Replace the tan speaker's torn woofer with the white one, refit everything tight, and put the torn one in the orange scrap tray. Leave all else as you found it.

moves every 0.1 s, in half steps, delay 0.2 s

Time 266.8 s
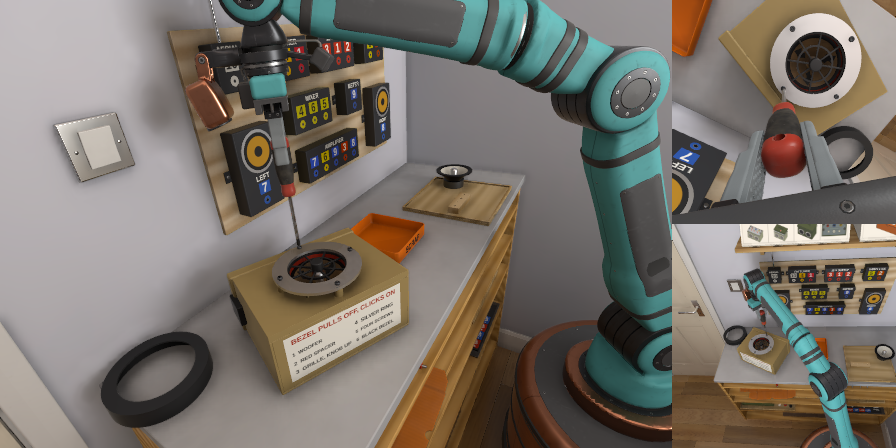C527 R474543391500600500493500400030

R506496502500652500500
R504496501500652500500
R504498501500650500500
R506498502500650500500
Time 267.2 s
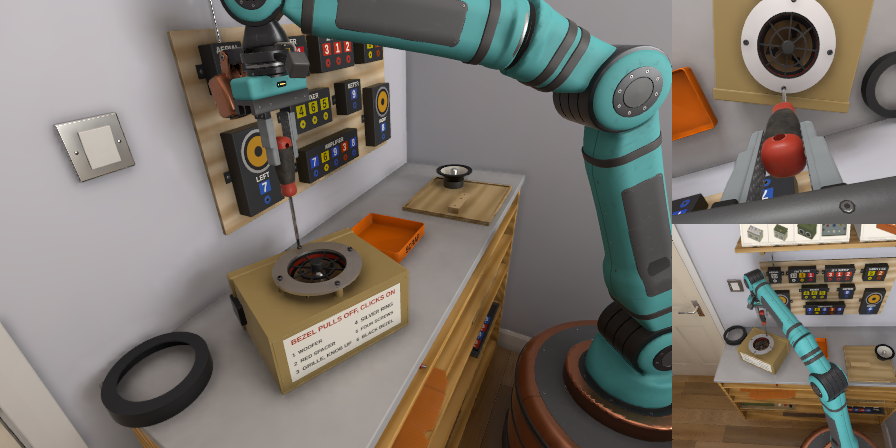C527 R474543392500600500429500430030

R506498500500650500500
R506496500500646500500
R504502500500608500500
R502508501500560500500
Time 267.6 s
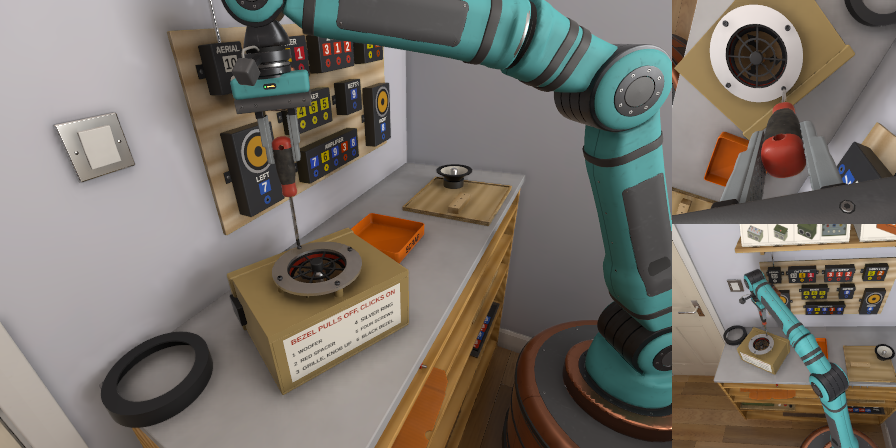C527 R475544392500600500400500505030

R502508501500486500500
R502504501500424500500
R502502501500380500500
R499502502500360500500
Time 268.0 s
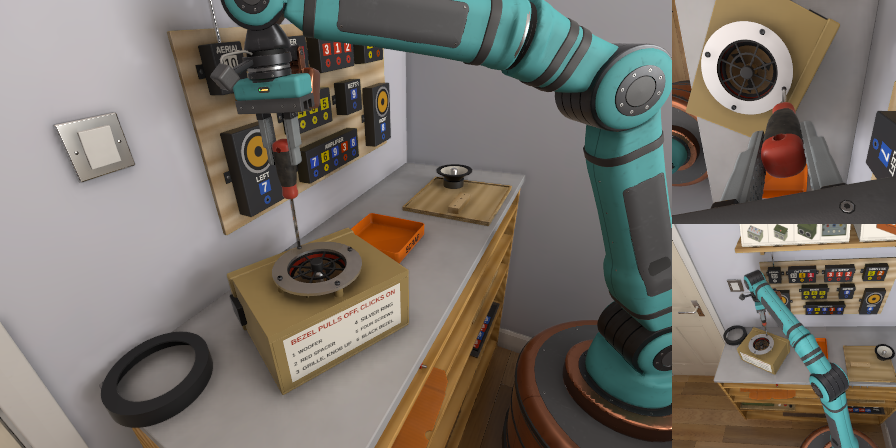C527 R475545392500600500405500532030

R499502502500352500500
R500502500498348499500
R500502500498348499500
R500502500498348499500
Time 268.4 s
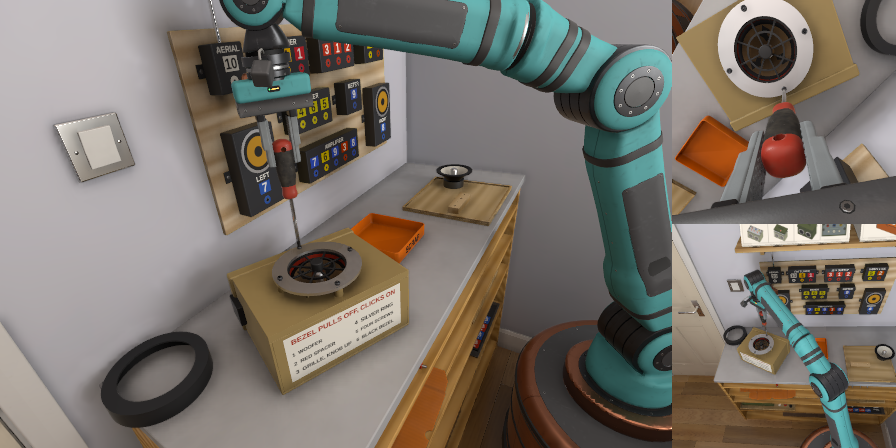C527 R474545392500600500409500459030

R501502498498348499500
R503502499498348499500
R503502499497348501500
R504502500498346499500
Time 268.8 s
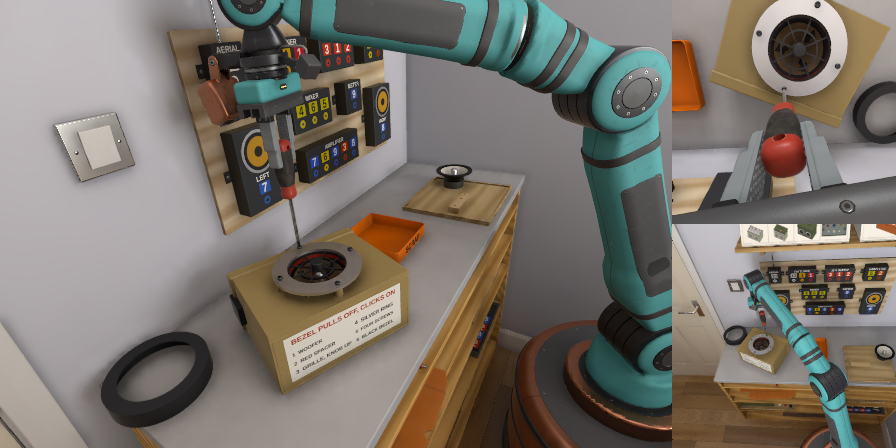C527 R474545391501600501478501402030

R504502500498346499500
R504502500498348499500
R504502500498348499500
R504502500500348500500
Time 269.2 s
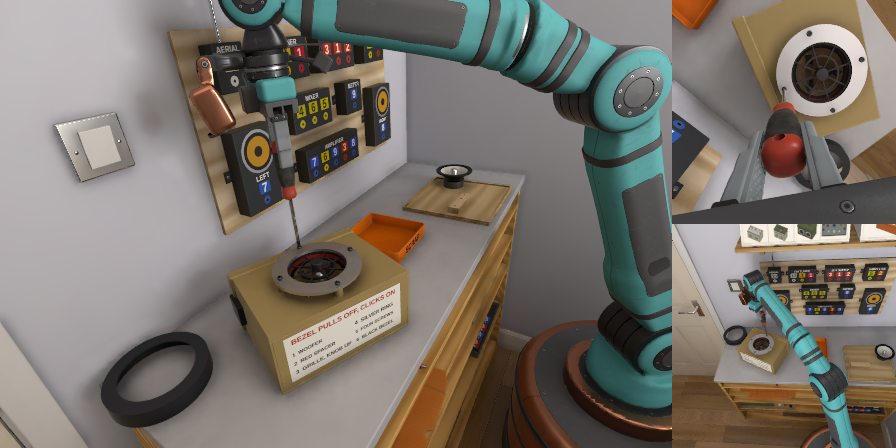C527 R474544391500600500548500413030

R504502500500348500500
R504502500501348498500
R504502500501348498500
R504502501501346498500
